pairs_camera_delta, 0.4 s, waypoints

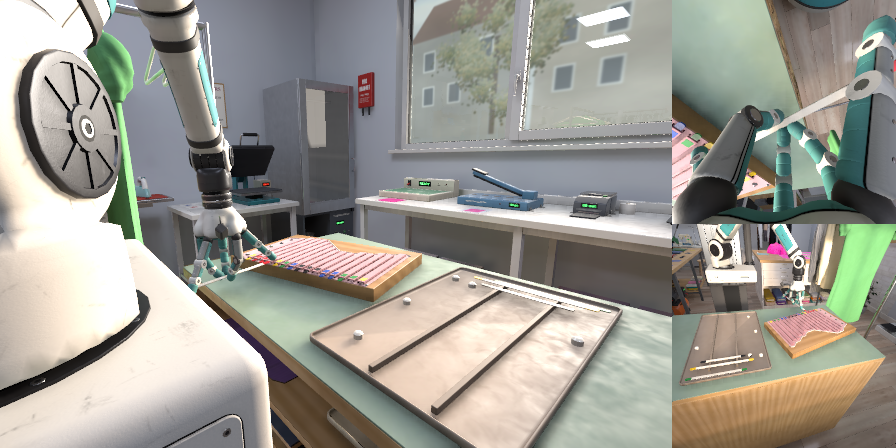R -241 108 729, 4 97 24, -84 -10 54, 9, tips 0 -13 147, 109 -35 133, 7 10 146, -8 10 147, -109 -35 133. Base. Camera 299, -2 -98 -21

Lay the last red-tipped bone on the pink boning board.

position x=+1 y=+9 z=+1 grip=-9 thumb thumb_x=+0 thumb_y=+3 thumb_z=-2 index index_x=+0 index_y=+0 index_z=+0 middle middle_x=-1 middle_y=-1 middle_z=-1 ring ring_x=+1 ring_y=-1 ring_z=-1 little little_x=+0 little_y=+0 little_z=+0 | base forward=+0 left=+0 turn_left=+0.0
